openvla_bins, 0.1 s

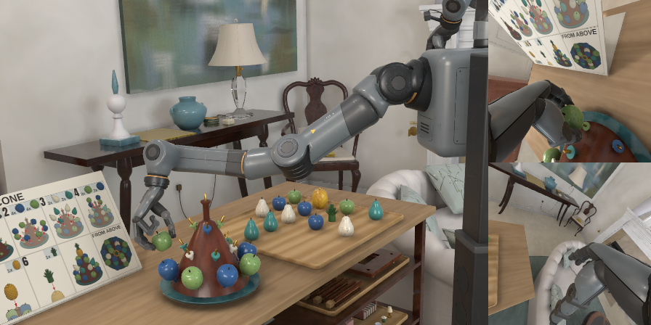R 619 -317 1866, 4 97 23, -4 -22 97, 96, tips 17 -13 122, 29 106 123, 6 107 125, -18 107 121. L -216 199 1501, 48 88 6, 84 -48 25, 43, tips 17 -15 124, 26 -75 125, 6 -75 124, -13 -42 57. Base. Camera 645, -4 -97 -23

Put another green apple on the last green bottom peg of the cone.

128 128 128 128 128 128 255 128 128 128 128 128 128 128 128 128 128 128 128 128 129 128 128 126 127 75 128 128 128 128 128 128 128 128 128 128 128 128 128 128 128
